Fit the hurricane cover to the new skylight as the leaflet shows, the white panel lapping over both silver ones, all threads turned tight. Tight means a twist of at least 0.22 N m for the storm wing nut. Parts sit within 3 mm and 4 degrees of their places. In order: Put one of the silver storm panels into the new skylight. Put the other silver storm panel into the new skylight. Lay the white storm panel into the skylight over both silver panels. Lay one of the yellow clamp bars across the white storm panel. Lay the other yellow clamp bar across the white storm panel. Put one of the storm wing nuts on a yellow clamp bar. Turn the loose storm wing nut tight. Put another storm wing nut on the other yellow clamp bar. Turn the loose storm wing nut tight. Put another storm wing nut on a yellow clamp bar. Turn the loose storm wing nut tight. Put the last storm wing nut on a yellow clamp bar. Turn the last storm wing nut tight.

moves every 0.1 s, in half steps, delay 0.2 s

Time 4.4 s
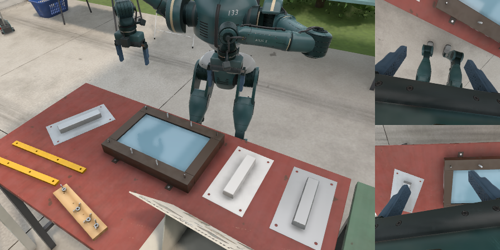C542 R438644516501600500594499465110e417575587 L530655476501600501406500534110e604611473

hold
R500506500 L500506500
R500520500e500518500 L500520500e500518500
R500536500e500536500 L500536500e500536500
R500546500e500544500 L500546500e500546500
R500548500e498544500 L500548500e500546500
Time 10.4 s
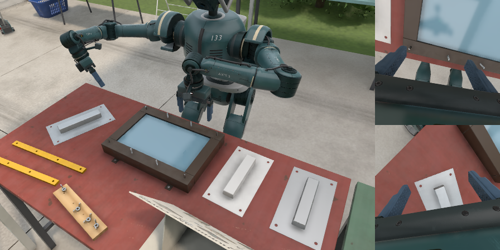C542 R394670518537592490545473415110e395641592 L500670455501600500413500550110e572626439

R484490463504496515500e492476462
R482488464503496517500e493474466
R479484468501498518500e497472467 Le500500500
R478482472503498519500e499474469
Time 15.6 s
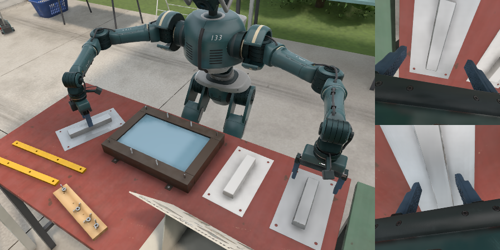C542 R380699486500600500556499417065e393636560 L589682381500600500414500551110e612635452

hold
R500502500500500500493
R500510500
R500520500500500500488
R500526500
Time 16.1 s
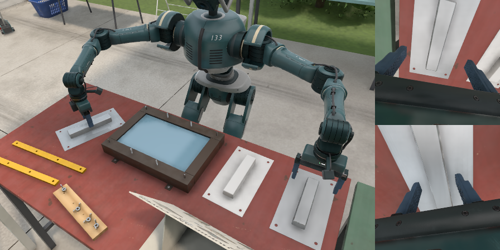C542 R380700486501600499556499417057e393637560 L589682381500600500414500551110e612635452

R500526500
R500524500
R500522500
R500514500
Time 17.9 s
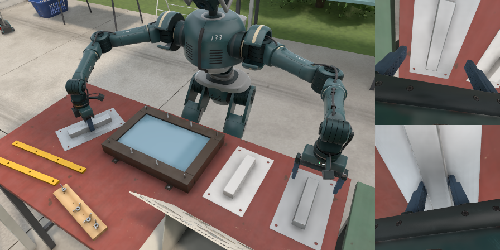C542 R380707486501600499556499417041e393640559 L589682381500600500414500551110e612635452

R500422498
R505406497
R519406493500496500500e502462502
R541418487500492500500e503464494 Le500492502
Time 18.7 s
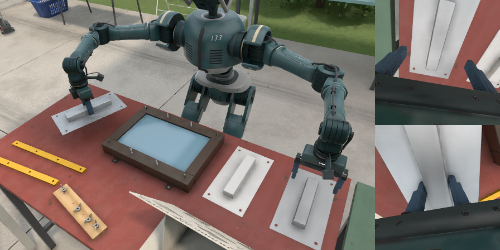C542 R392681483500600499562499422041e394629557 L589681381500600500414500551110e612634452

R598500470500480498500
R598500472500480498500
R596500471500482500500
R596500469500482500500e521494449
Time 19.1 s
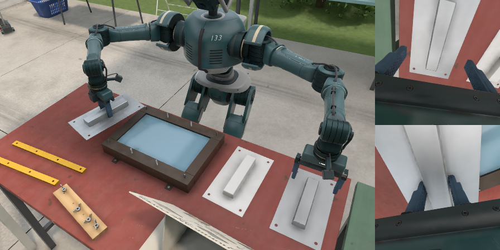C542 R413681476501600500573499432041e397629548 L589682381500600500414500551110e612634452

R596502469500480500500e525490445
R590504472500482500500
R564516480500488498500
R538526488498492498500
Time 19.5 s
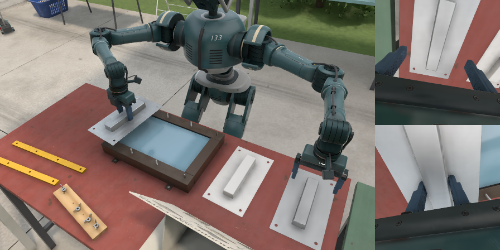C542 R431682470500600500581500442041e400628539 L589682381500600500414500551110e612634452

R515520496
hold
hold
hold
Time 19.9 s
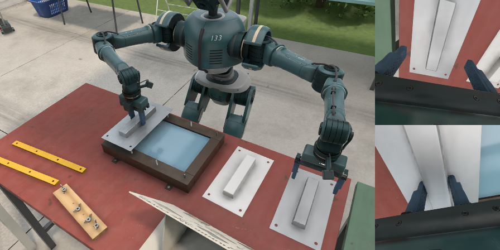C542 R441686467501600500585499447041e404630533 L589682381500600500414500551110e612634452

R500500500
R500504498502500500500
R500508498
R500510500
R500510500
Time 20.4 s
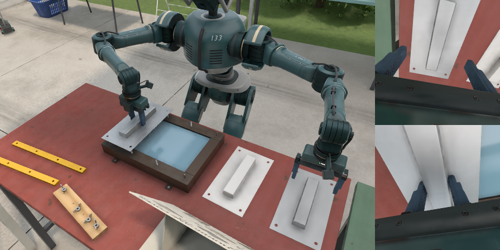C542 R441687467501600500585500447041e404630532 L589682381500600500414500551110e612634452

R500508500
R500508500
R500510500
R500510500
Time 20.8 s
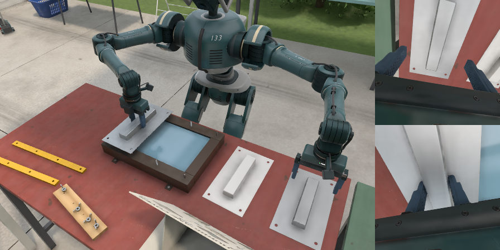C542 R441689467501600500585500447041e404631532 L589682381500600500414500551110e612634452

R500510500
R500510502
R500510502
R500508500
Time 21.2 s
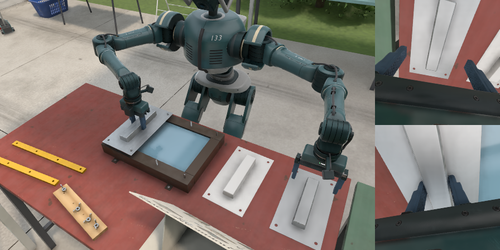C542 R441692467501600500585500447041e404632532 L589682381500600500414500551110e612634452

R502508500
R502506500
R500502500
R500500500
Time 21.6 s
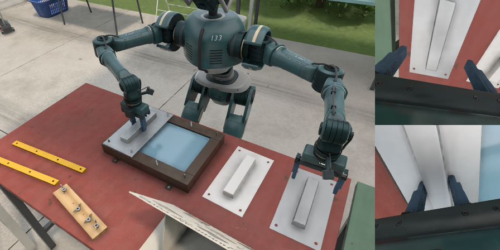C542 R441694467501600500585500447041e404634532 L589682381500600500414500551110e612634452

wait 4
R502500500
hold
hold
R500498500
hold
hold
hold
R500500500500500500516
hold
hold
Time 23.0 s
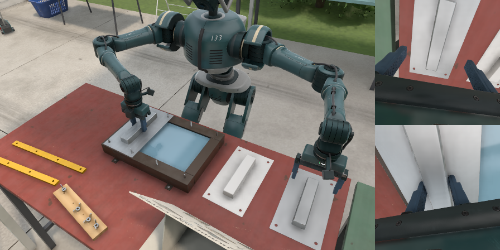C542 R441694467500600500585500447041e404634532 L589682381500600500414500551110e612634452

hold
hold
hold
R500476500 L500518500500500500460
R499450504500502500500 L500540500500500500460
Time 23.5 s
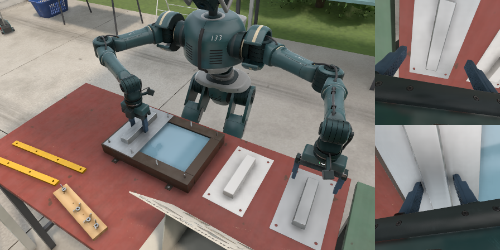C542 R441694467500600500585500447057e404634532 L589682381500600500414500551110e612634452

R490436521500520500500 L502562502502500500460
R478436537500540500500 L500572502502502500466
R469456550500552500500 L498564502
R466482557500558500500 L498546500
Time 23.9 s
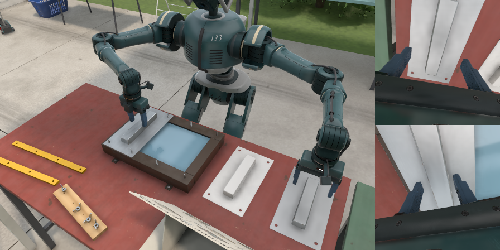C542 R440684470500600500579500439057e401628537 L589692381500600501414500551085e612638452

R463494561500562500500 L500524500
R463494561500562500500
R466494559502562500500e481494566
R466496559502562500500e485492566
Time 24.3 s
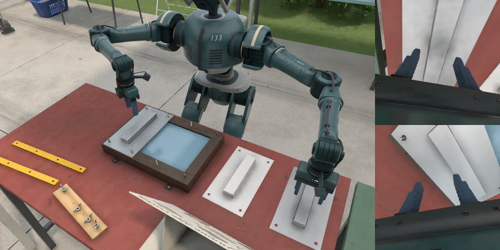C542 R432679483500600499545499411057e396628551 L589700381500600501414499552064e612640452

R466496559500562500500
R465496561500562500500
R463494561502562500500
R464494559502562500500
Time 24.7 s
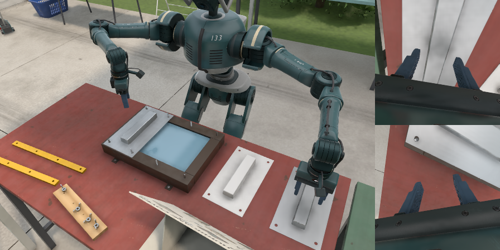C542 R425678496500600499499499400057e393627566 L589700381500600501414499552064e612640452

R466494559500562500500
R466496559500562500500
R466496559500562500500
R466496559500562500500
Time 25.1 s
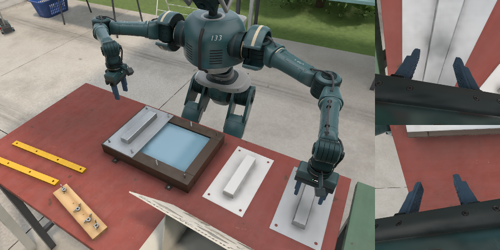C542 R417677509500600500453500412057e393630582 L589700381500600501414499552064e612640452

R464494559502562500500
R464494559502562500500
R465496561500562500500
R466496559500560502500
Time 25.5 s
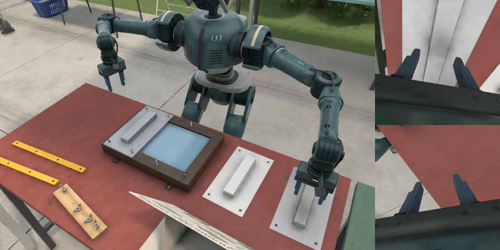C542 R410676520500600500422500438057e395632594 L589700381500600501414499552064e612640452

R469496552502552500500
R477496541502542500500
R486498524500524500500
R495500507500508500500
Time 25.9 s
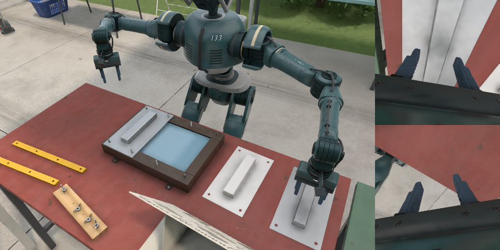C542 R402675534500600500402500482057e401635609 L589700381500600501414499552064e612640452

R500500500
hold
L500502500500500500494
L500510500
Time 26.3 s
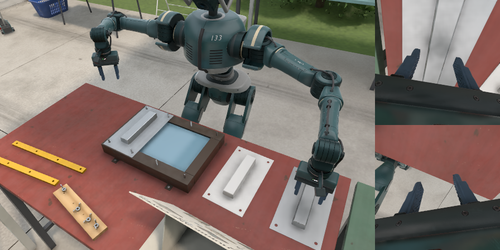C542 R401675536500600500401500489057e401636610 L589700381500600501414500552064e612640452

L500520498500500500489
L500526498
L498526500
L498524500
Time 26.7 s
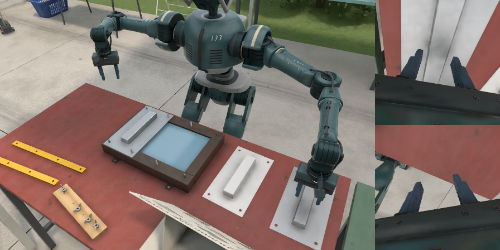C542 R401675536500600500401500489057e401636610 L589702381500600501414500552052e612640452

L500522500
L500514500
hold
hold
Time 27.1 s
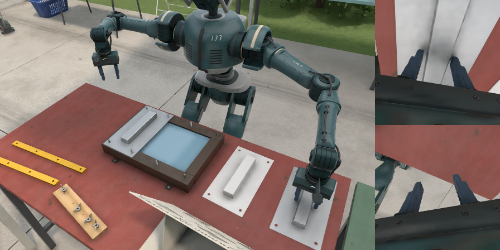C542 R401675536500600500401500489057e401636610 L588708381500600501414500552052e611642451

L502500500500498500460
L502500500500498500460
L500500500500500500460
L500500500500500500460
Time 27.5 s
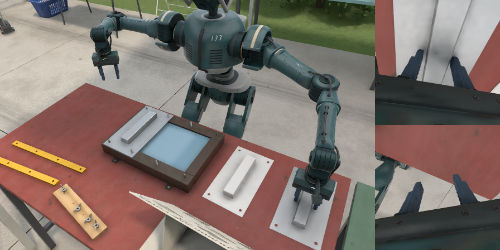C542 R401675536500600500401500489057e401636610 L589708381500600501414500551047e611643451

L500500500500500500490
L500500500500500500490
L500500500500500500490
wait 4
L500474500
L500446500
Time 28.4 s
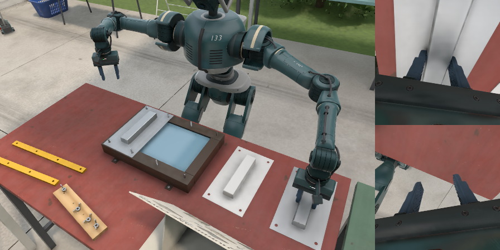C542 R401675536500600500401500489057e401636610 L589708381500600501414500551041e611643451

L500418500e508468503
L496402501
L480402511
L460414524
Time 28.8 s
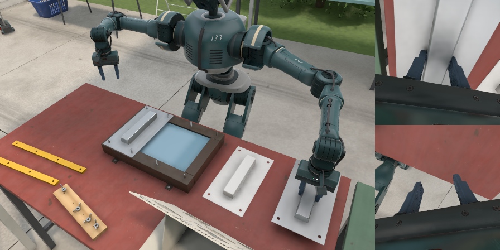C542 R401675536500600500401500489057e401635610 L588693381500600501414500551041e613637452

L437448536
L417480547
L408496552500502500500
L406500551e489494494
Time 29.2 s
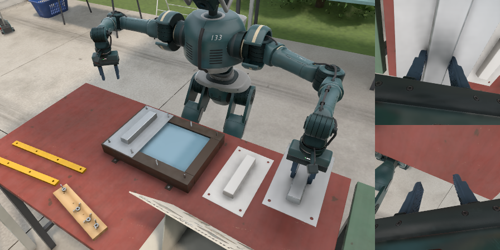C542 R401675536500600500401500489057e401635610 L578681387500600500414500551041e613634452

L406500553
L408500554
L408500554
L408500552
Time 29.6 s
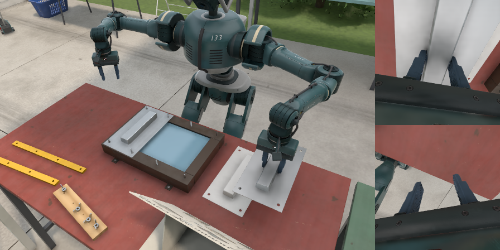C542 R401675536500600500401500489057e401635610 L555681400501600500414501552041e610634450

L408500552
L408500554502502500500e455496478
L408500552e449496477
L408498552e443494478
